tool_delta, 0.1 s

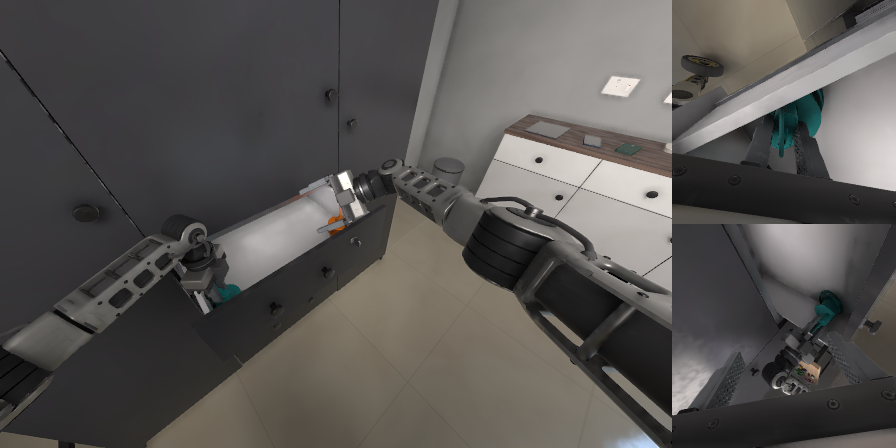R -56 367 458, -89 46 -1, 40 76 -51, 94. L -300 534 331, 1 100 -3, -1 3 100, 24. Base. Head 6 42. Camera 623, 0 67 74, 100 0 0

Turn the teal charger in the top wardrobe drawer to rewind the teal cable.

R500500500 L499500500500499483477 B500500500 E500500
